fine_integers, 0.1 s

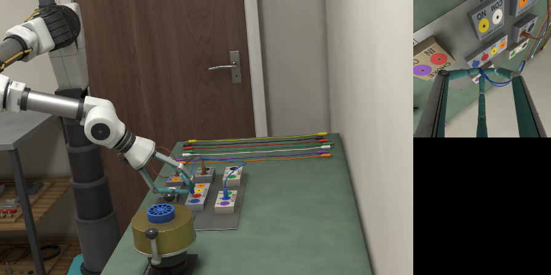R 410 -560 72, 67 18 -72, 64 35 68, 12, tips 0 -16 199, 10 5 198, -10 5 198. Base. Camera 517 -1955 664, -3 95 -31, 99 0 -11
40973,-55972,7222,13614,21280,7465,1233,0,-1593,19916,972,455,19803,-987,496,19787,0,0,0

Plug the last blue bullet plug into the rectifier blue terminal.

40976,-55945,6947,13630,21302,7424,0,0,-1656,19911,66,349,19533,-88,392,19523,5,5,0
